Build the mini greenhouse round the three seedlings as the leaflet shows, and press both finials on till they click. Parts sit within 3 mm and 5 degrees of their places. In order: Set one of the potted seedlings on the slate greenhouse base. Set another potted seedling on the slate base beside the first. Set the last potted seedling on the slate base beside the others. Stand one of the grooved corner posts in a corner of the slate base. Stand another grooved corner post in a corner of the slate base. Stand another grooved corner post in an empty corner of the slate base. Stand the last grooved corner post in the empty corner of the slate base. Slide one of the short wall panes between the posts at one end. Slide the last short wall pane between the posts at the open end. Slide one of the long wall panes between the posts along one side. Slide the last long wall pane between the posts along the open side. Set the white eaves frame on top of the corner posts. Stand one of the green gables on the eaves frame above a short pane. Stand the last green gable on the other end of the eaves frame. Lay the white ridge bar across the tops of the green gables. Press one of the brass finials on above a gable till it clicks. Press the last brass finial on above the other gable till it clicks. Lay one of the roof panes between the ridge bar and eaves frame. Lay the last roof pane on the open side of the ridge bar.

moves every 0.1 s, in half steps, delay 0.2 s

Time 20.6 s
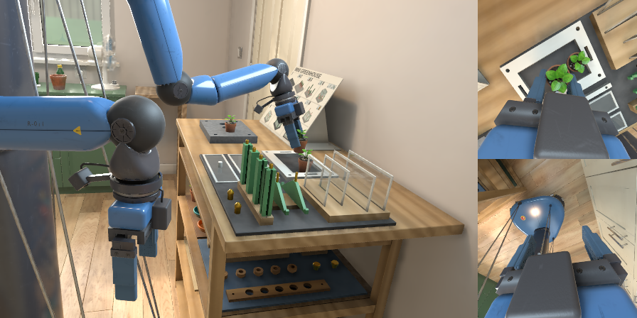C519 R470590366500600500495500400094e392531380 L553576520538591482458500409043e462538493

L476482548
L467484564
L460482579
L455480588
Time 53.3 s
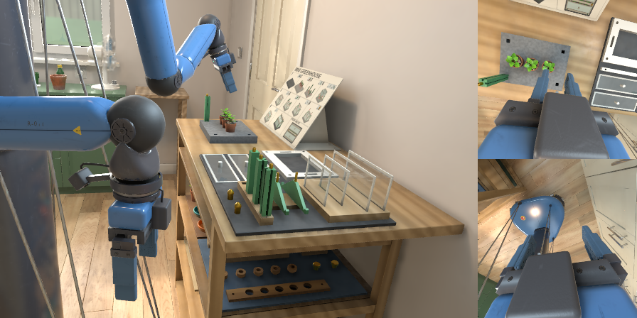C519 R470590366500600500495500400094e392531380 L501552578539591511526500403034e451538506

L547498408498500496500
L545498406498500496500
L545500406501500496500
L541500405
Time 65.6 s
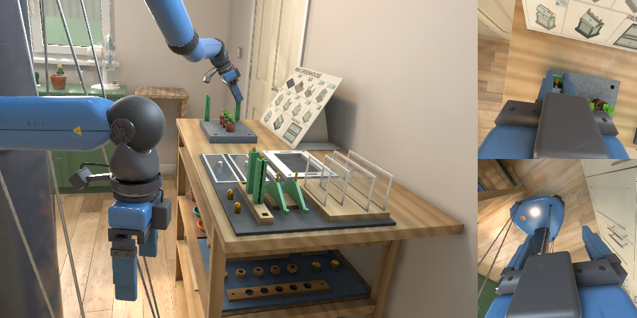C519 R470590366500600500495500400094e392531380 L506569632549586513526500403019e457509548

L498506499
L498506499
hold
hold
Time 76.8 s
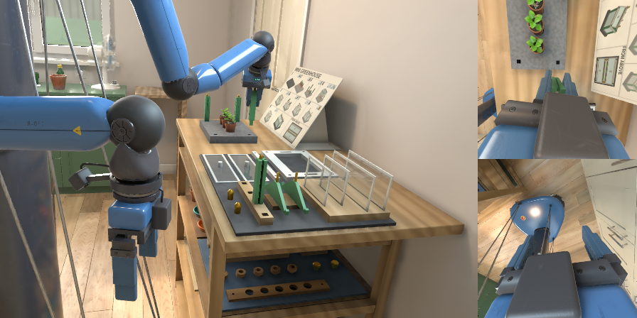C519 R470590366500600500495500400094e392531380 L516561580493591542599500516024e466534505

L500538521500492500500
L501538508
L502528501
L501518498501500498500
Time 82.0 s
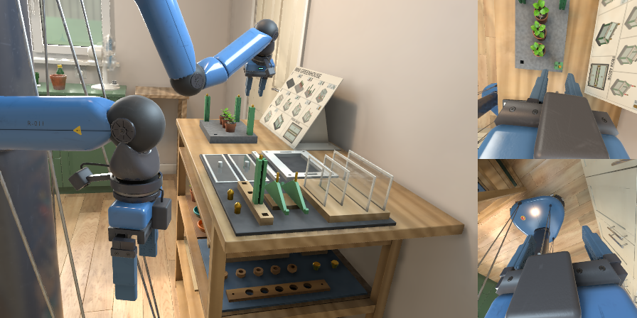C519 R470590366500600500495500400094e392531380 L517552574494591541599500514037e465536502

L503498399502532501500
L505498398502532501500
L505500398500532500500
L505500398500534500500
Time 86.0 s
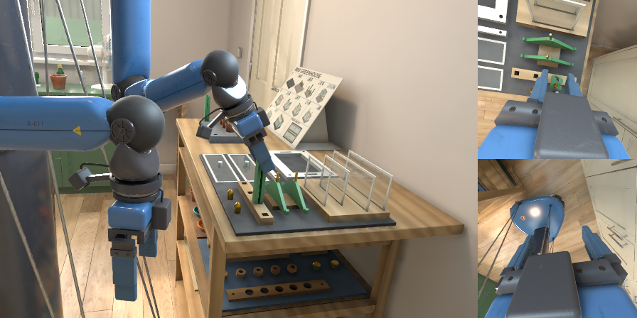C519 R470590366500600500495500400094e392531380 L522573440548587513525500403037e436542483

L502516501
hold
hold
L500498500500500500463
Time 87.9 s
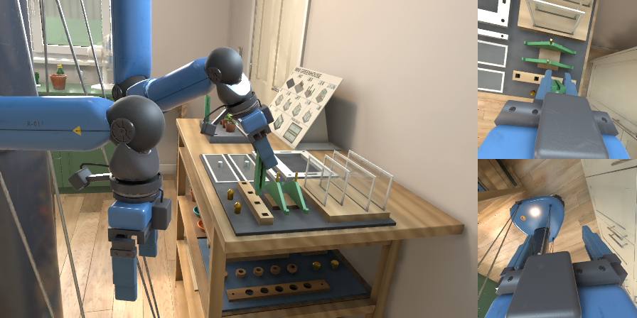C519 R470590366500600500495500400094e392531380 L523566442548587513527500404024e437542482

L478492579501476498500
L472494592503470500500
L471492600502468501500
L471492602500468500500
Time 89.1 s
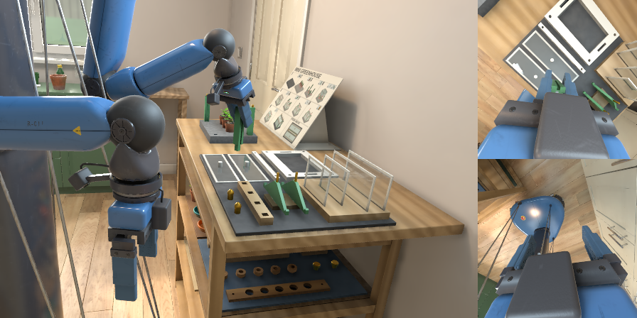C519 R470590366500600500495500400094e392531380 L507560502530587540581499441024e416539480

L470498604500466500500
L471500602501466498500
L471500602503466500500
L470502601502468501500
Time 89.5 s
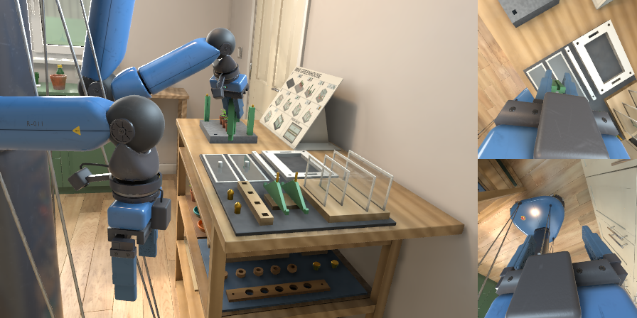C519 R470590366500600500495500400094e392531380 L501559524519587545593499463024e421540473

L470502601502468501500
L470502601502466501500
L470502601502466501500
L470502601500468500500
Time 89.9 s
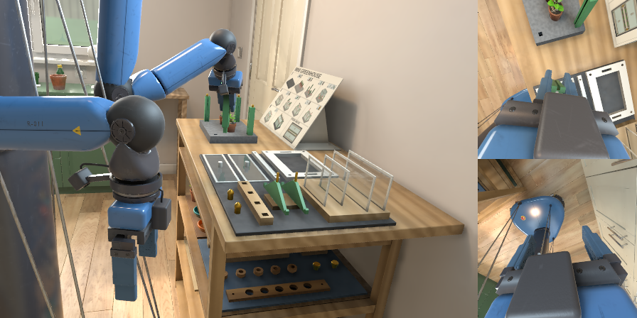C519 R470590366500600500495500400094e392531380 L494560546507587549599500487024e433542476

L471502597501468498500
L473502591503470500500
L478502577502476501500
L484508558500482500500
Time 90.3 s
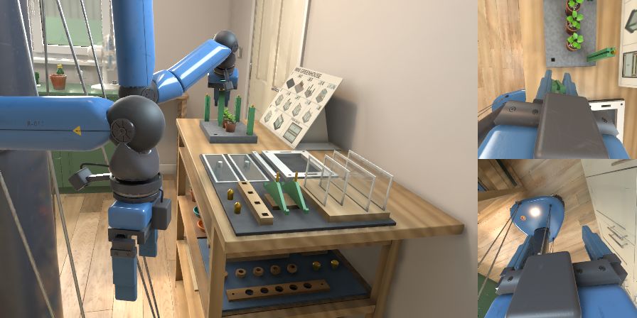C519 R470590366500600500495500400094e392531380 L488561568495587549599499512024e444542486

L490524539500488500500
L494538522500492500500
L498538509
L500528503
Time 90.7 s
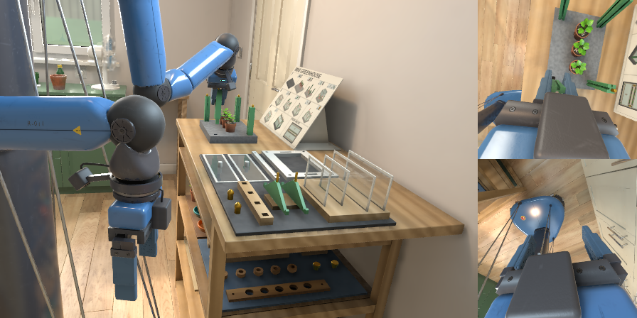C519 R470590366500600500495500400094e392531380 L485565579488587548597500524024e447541491

L500516500
L500508500
L501504498
hold
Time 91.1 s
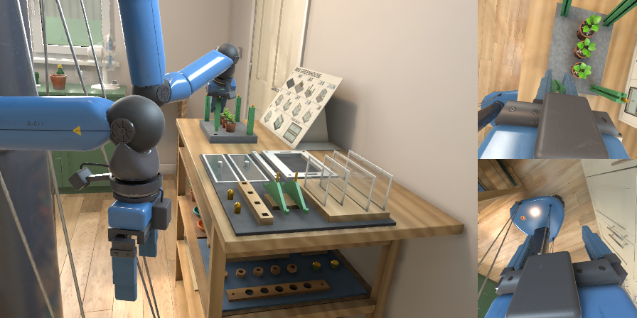C519 R470590366500600500495500400094e392531380 L485571580488587548597500525024e446541490

L500500500
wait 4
L500502500
L497506500
L497508500502500501500
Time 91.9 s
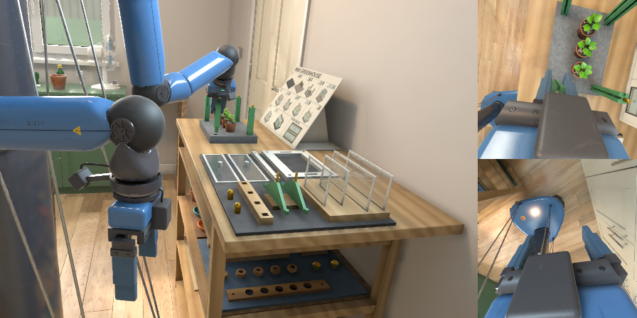C519 R470590366500600500495500400094e392531380 L485571580488587548597500525024e446541490

L498510499
L500510500
L500510500
L500510500
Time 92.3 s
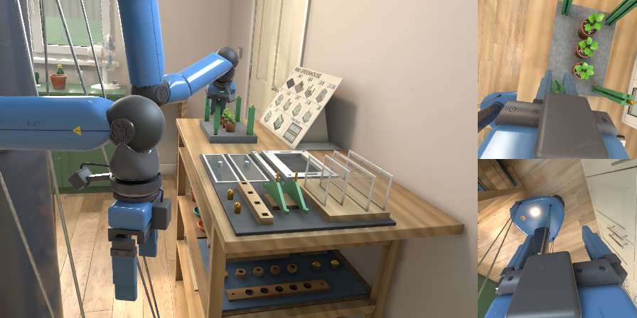C519 R470590366500600500495500400094e392531380 L484573580487586549597500525024e446541489

L500510500
L500510500
L500510500
L500510500
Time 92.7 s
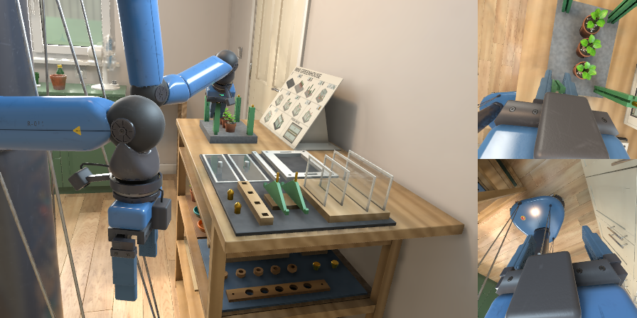C519 R470590366500600500495500400094e392531380 L484575580487586549597500525024e445541489

L500510500
L500508500
hold
hold
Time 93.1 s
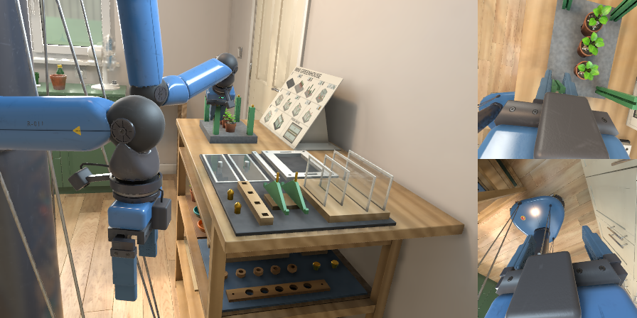C519 R470590366500600500495500400094e392531380 L484578580487586549597500525024e445541489

L500502500500500500511
hold
hold
hold
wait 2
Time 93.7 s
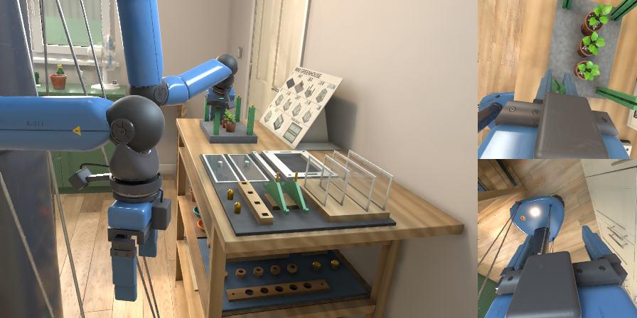C519 R470590366500600500495500400094e392531380 L484578580487586549597500525032e445542488

hold
hold
hold
L500486497
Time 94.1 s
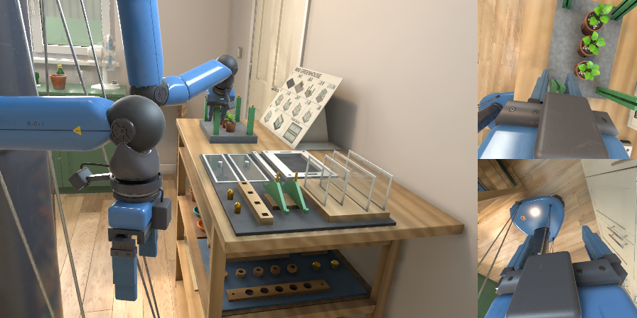C519 R470590366500600500495500400094e392531380 L484578580487586549597500525035e445542488

L501474493
L504462490
L503452487
L503448487
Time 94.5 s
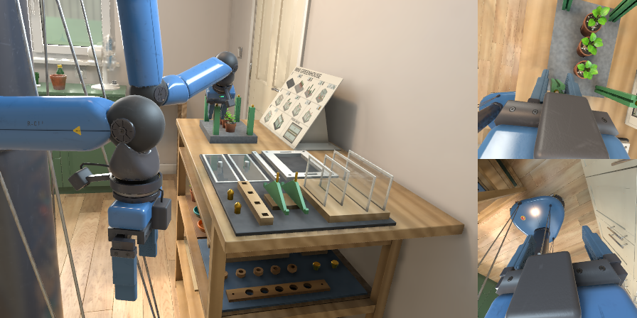C519 R470590366500600500495500400094e392531380 L485574579487586549597500525035e445541488

L502448489
L502444491
L504444493499504502487
L509456489499510502500
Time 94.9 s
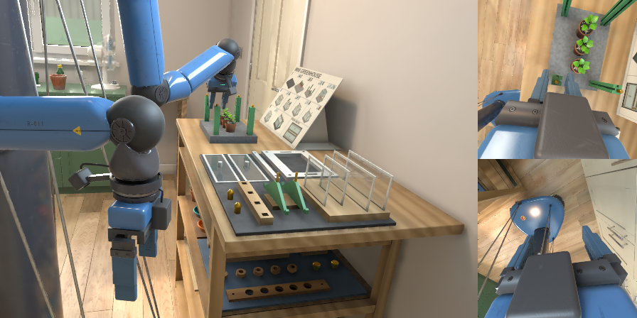C519 R470590366500600500495500400094e392531380 L485563576487586549597500525035e447541490

L516470482498514499500
L522484472498522499500
L529496464498528499500
L533500460497532500500
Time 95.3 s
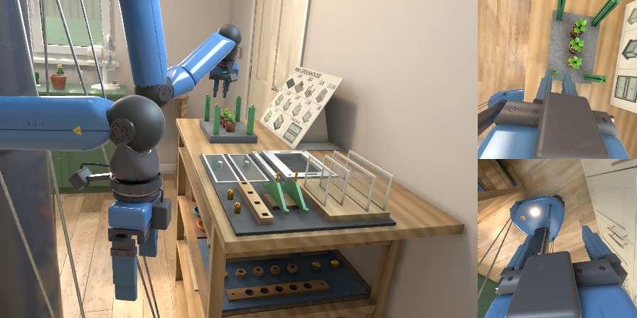C519 R470590366500600500495500400094e392531380 L488554573492587549599500517022e447541490

L537502455497536500500
L537502455499536502500
L537502455500536500500
L537502455497536500500
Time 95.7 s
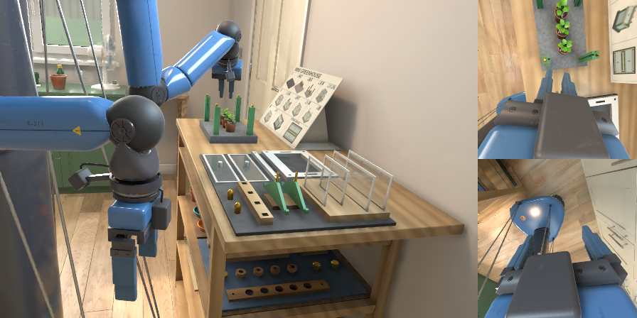C519 R470590366500600500495500400094e392531380 L495554563504588548600500491022e444542485

L537502455497536500500
L538502454497538500500
L535502454497538500500
L535502454497536500500
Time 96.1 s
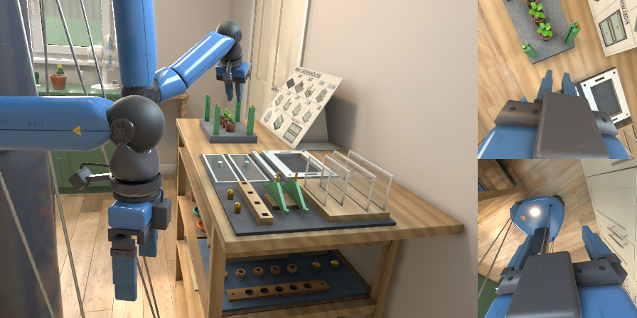C519 R470590366500600500495500400094e392531380 L503555553517588544593501464022e441542482

L537502452497536500500
L537502452499536502500
L535502454499536502500
L535502454497536500500
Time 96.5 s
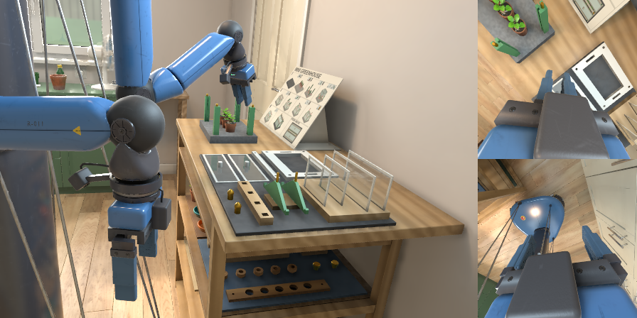C519 R470590366500600500495500400094e392531380 L511555543528589536579500439022e439542480

L534502452497536500500
L535504451499538502500
L535504451499538502500
L534504452499536502500
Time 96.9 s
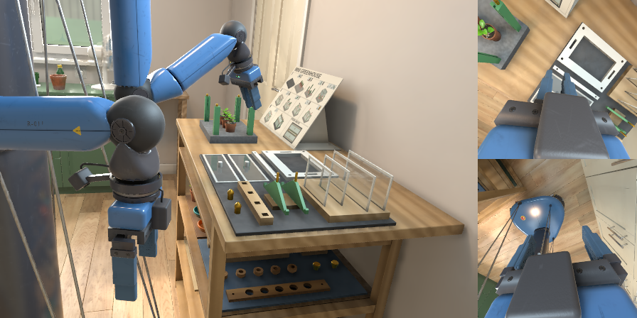C519 R470590366500600500495500400094e392531380 L518556532535590527560500420022e438542480

L534502452499536502500
L534504452499536502500
L532504451499536502500
L532504451499536502500
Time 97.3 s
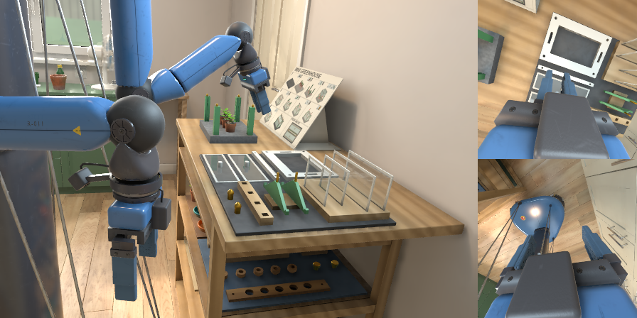C519 R470590366500600500495500400094e392531380 L526556521540590516535501406022e440542481

L532504451499536502500
L532506451499536502500
L532506451499536502500
L532506451500538503500
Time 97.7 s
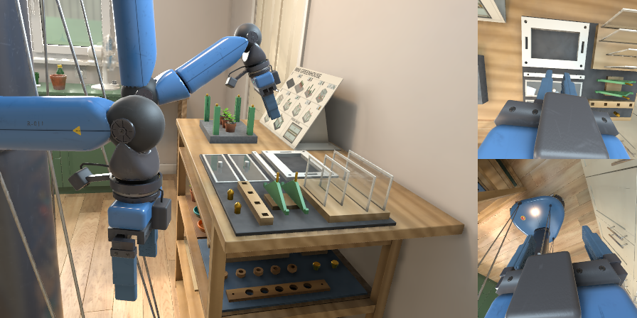C519 R470590366500600500495500400094e392531380 L533558510541591504508501400022e444542482

L531506453500538503500
L531506453499536502500
L531506453499536502500
L531506453502536501500
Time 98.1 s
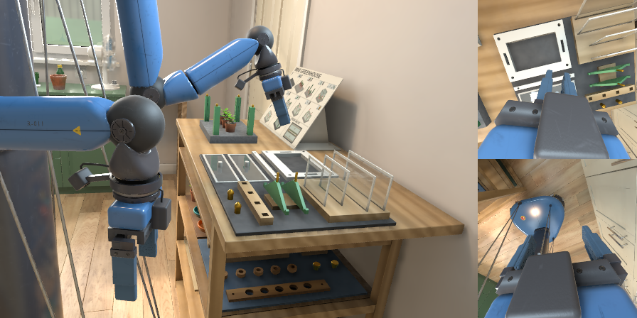C519 R470590366500600500495500400094e392531380 L540559499539592492479500402022e449541483

L531506453502536501500
L531506453500536503500
L528506453500536503500
L528506453500536500500
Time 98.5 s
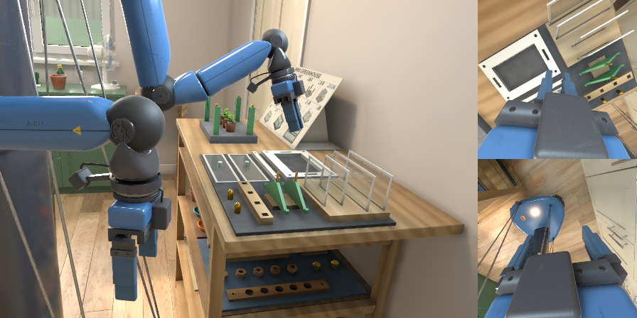C519 R470590366500600500495500400094e392531380 L546561489534592483453501412022e457540484

L530508454500536500500
L530508454502536501500
L530506454502536501500
L530506454502536501500
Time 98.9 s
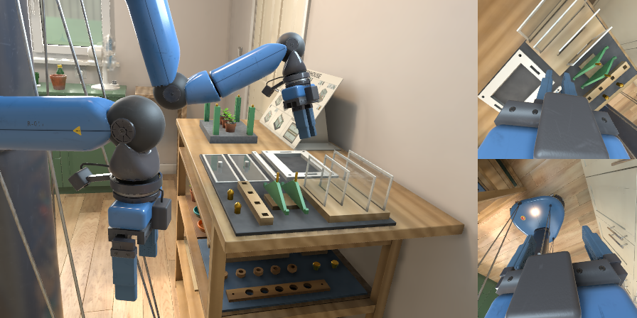C519 R470590366500600500495500400094e392531380 L553563478527593474430500428022e465538483

L530508454502536501500
L528508453502536501500
L527506454502536501500
L524506460500532500500
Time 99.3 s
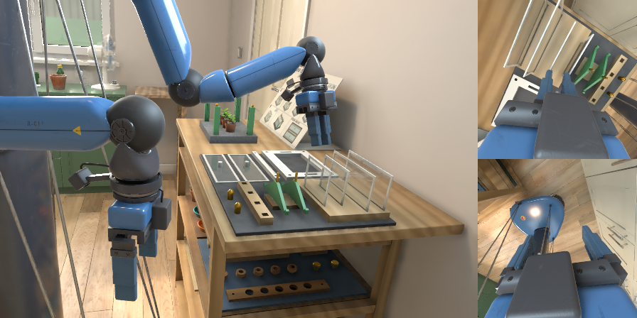C519 R470590366500600500495500400094e392531380 L559565468518594469413500450022e474535482

L521504468500526500500
L514502478501518498500
L509502487501512498500
L504502495
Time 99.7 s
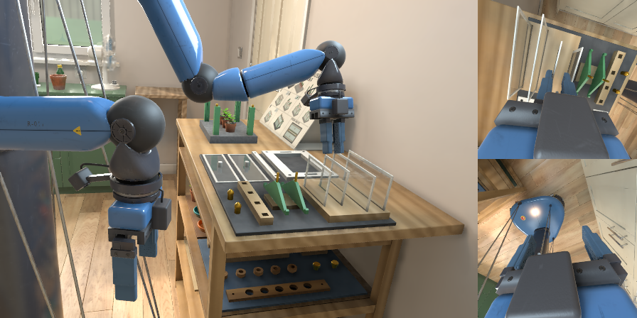C519 R470590366500600500495500400094e392531380 L564566459510594467404500471022e482532479

L501500498
hold
hold
hold
hold
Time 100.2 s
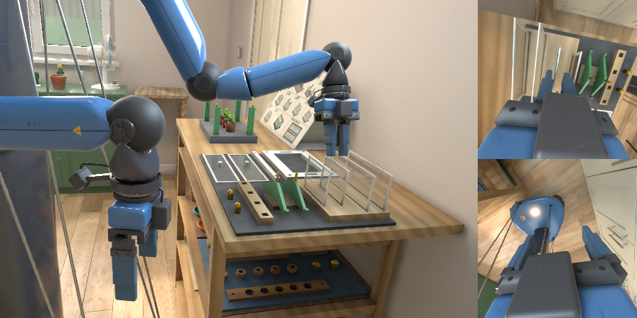C519 R470590366500600500495500400094e392531380 L565566458509594467403501475022e482531479

hold
L500508500
L500520500499500502500
L500532497
L502542494
L502546491
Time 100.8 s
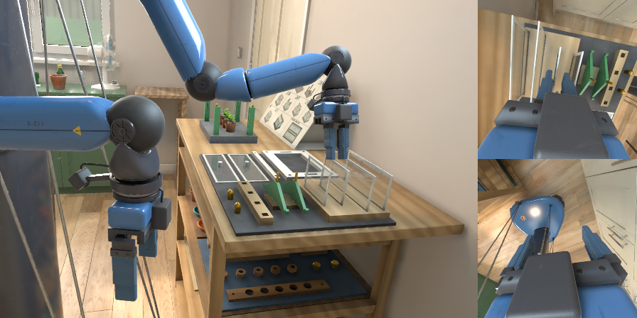C519 R470590366500600500495500400094e392531380 L565570458509594466403500475022e482531479

L501544493
L501536493
L501526496
hold
